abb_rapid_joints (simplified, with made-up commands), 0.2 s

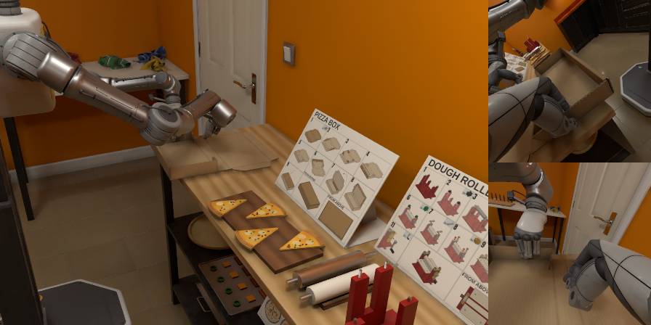R joints 51 20 -50 67 90 -50 -22, 676 52 63, -26 35 -90, 52 84 18, 0, tips 22 48 87, 19 51 134, 7 47 80, -11 43 71. L joints 28 33 -29 91 76 -81 -63, 580 184 21, 0 -3 -100, 11 99 -3, 0, tips 17 -38 134, 19 -52 134, 7 -48 77, -11 -44 68. Torso joints 892. Base. Camera 83 -1601 810, 38 81 -44, 91 -42 0
T_ROB_R: MoveAbsJ [51.1,20.2,-50.4,67.1,89.9,-49.6,-21.7], v10, fine, tool0;
T_ROB_R: g_MoveTo 0.0;
T_ROB_R: Set_thumb [22.5,47.6,86.8];
T_ROB_R: Set_index [19.0,51.5,134.5];
T_ROB_R: Set_middle [6.8,47.0,80.2];
T_ROB_R: Set_ring [-10.6,43.4,71.1];
T_ROB_L: MoveAbsJ [28.3,32.7,-28.5,91.2,76.4,-81.4,-62.8], v10, fine, tool0;
T_ROB_L: g_MoveTo 0.0;
T_ROB_L: Set_thumb [16.5,-37.9,133.8];
T_ROB_L: Set_index [19.2,-51.6,133.8];
T_ROB_L: Set_middle [7.0,-48.2,77.4];
T_ROB_L: Set_ring [-10.8,-43.6,68.4];
Set_torso [891.9];
Set_base [0.0,0.0,0.0];

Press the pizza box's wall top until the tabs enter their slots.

T_ROB_R: MoveAbsJ [51.0,20.1,-50.5,67.0,89.8,-49.4,-21.8], v10, fine, tool0;
T_ROB_R: Set_thumb [22.7,48.3,87.1];
T_ROB_R: Set_index [18.1,52.3,134.7];
T_ROB_R: Set_middle [6.8,46.8,80.7];
T_ROB_R: Set_ring [-10.6,43.4,71.0];
T_ROB_L: MoveAbsJ [28.3,32.7,-28.5,91.1,76.5,-81.4,-62.9], v10, fine, tool0;
T_ROB_L: Set_thumb [18.8,-61.5,124.9];
T_ROB_L: Set_index [22.2,-34.4,125.0];
T_ROB_L: Set_middle [6.9,-48.2,74.5];
T_ROB_L: Set_ring [-10.8,-43.6,66.3];
